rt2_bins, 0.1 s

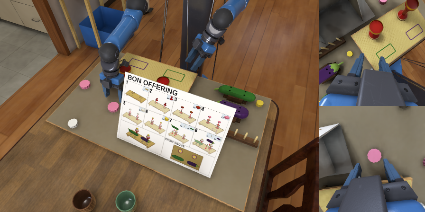R 549 -145 806, 19 1 -98, 1 -100 -1, 67. L 309 128 903, 36 -35 -86, -70 -71 0, 46. Base. Camera 1035 346 1595, -53 -28 -80, -44 90 -3

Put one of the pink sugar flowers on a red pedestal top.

0 131 126 121 128 129 128 73 128 128 128 128 128 128 130 128 128 128
